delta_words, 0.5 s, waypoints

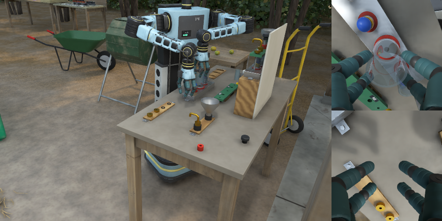R 121 541 1271, 0 100 0, 46 0 -89, 33, tips 19 -25 131, 19 25 131, -19 24 131, -19 -24 131. L 223 518 1517, 1 100 0, -38 0 93, 40, tips 19 28 131, 19 -29 131, -19 -28 131, -19 28 131. Base. Camera 1481, 1 46 89, 100 -3 0

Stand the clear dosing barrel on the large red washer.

R right 2 away 1i500500500m500500500r500500500 L right 2 away 1 tipaway 0 close 15t500491498i500513497m500512496r500487497 B500500500
